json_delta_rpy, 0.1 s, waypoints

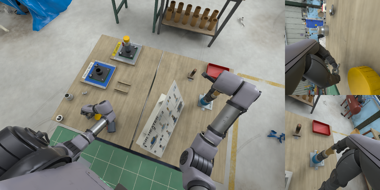R 621 -128 317, -13 -4 -99, 94 -33 -11, 96, tips 15 -12 123, 26 105 124, 5 106 125, -16 106 122, -40 102 103. L 132 465 32, -72 10 -69, -11 -99 -3, 8, tips 15 -28 124, 21 -57 125, 5 -44 67, -12 -41 59, -27 -39 54. Base. Camera 206 32 923, 30 21 -93, 57 -82 0

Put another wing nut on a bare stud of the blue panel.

{"right": {"position": {"x": 0.1, "y": 0.2, "z": 0.4}, "thumb": {"thumb_x": 0.0, "thumb_y": 0.1, "thumb_z": 0.0}, "index": {"index_x": 0.0, "index_y": -0.1, "index_z": 0.0}, "ring": {"ring_x": 0.0, "ring_y": -0.1, "ring_z": 0.0}}, "left": {"position": {"x": 0.2, "y": 0.0, "z": 75.6}, "rotation": {"roll": 4.1, "pitch": 1.5, "yaw": -0.1}, "grip": 0.00, "thumb": {"thumb_x": 0.6, "thumb_y": -8.6, "thumb_z": -2.0}, "index": {"index_x": -1.0, "index_y": 8.3, "index_z": -2.8}, "middle": {"middle_x": 0.0, "middle_y": -0.5, "middle_z": -2.6}, "ring": {"ring_x": 0.1, "ring_y": -0.1, "ring_z": -0.2}, "little": {"little_x": 0.0, "little_y": -1.1, "little_z": -1.6}}, "base": {"forward": 0.0, "left": 0.1, "turn_left": 0.0}}
